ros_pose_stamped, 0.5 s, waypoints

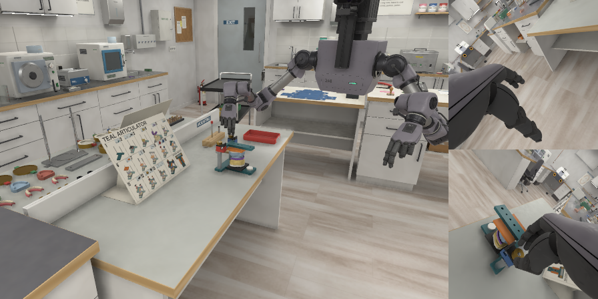R 497 -371 172, 1 0 -100, 82 57 1, 24, tips 15 27 124, 22 66 125, 5 66 125, -11 40 66, -27 38 60. L 469 360 214, 0 0 -100, -98 17 0, 96, tips 15 10 124, 26 -103 125, 5 -104 125, -11 -40 66, -27 -37 59. Base. Camera 1635 516 650, -72 -59 -37, -64 77 0
right_pose: {position: {x: 0.4968, y: -0.3712, z: 0.1716}, orientation: {x: 0.466, y: 0.885, z: 0.001, w: 0.005}}
right_gripper: {position: 0.0236}
right_thumb: {thumb_x: 0.0150, thumb_y: 0.0273, thumb_z: 0.1243}
right_index: {index_x: 0.0221, index_y: 0.0659, index_z: 0.1254}
right_middle: {middle_x: 0.0050, middle_y: 0.0659, middle_z: 0.1250}
right_ring: {ring_x: -0.0113, ring_y: 0.0400, ring_z: 0.0660}
right_little: {little_x: -0.0271, little_y: 0.0378, little_z: 0.0596}
left_pose: {position: {x: 0.4695, y: 0.3600, z: 0.2138}, orientation: {x: -0.642, y: 0.766, z: -0.002, w: 0.000}}
left_gripper: {position: 0.0960}
left_thumb: {thumb_x: 0.0148, thumb_y: 0.0100, thumb_z: 0.1237}
left_index: {index_x: 0.0257, index_y: -0.1033, index_z: 0.1248}
left_middle: {middle_x: 0.0050, middle_y: -0.1040, middle_z: 0.1254}
left_ring: {ring_x: -0.0113, ring_y: -0.0400, ring_z: 0.0657}
left_little: {little_x: -0.0270, little_y: -0.0374, little_z: 0.0594}
base: {forward: 0.0000, left: 0.0000, turn_left: 0.000}

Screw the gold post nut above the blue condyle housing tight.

right_pose: {position: {x: 0.4971, y: -0.3721, z: 0.1682}, orientation: {x: 0.227, y: 0.974, z: 0.009, w: 0.002}}
right_gripper: {position: 0.0237}
right_thumb: {thumb_x: 0.0148, thumb_y: 0.0276, thumb_z: 0.1243}
right_index: {index_x: 0.0226, index_y: 0.0659, index_z: 0.1251}
right_ring: {ring_x: -0.0115, ring_y: 0.0402, ring_z: 0.0661}
right_little: {little_x: -0.0274, little_y: 0.0378, little_z: 0.0592}
left_pose: {position: {x: 0.4695, y: 0.3601, z: 0.2139}, orientation: {x: -0.642, y: 0.766, z: -0.002, w: 0.001}}
left_thumb: {thumb_x: 0.0149, thumb_y: 0.0102, thumb_z: 0.1238}
left_index: {index_x: 0.0258, index_y: -0.1033, index_z: 0.1248}
left_middle: {middle_x: 0.0050, middle_y: -0.1045, middle_z: 0.1254}
left_ring: {ring_x: -0.0114, ring_y: -0.0400, ring_z: 0.0658}
left_little: {little_x: -0.0274, little_y: -0.0378, little_z: 0.0590}
base: {forward: 0.0001, left: 0.0000, turn_left: 0.000}
